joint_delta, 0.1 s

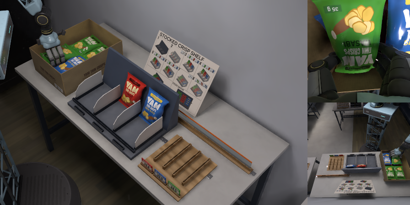R joints -94 76 -29 107 -90 -28 -119, 263 505 77, 0 -3 -100, 43 -90 3, 88, tips 0 -57 176, 30 54 178, 0 54 178, -30 54 178. Torso joints 872. Base. Camera 553 -1256 1472, 11 69 -72, 99 -16 0

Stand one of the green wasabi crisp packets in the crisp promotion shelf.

R500500500500500500500478t500508500i500495500m500494500r500495500 B500500500
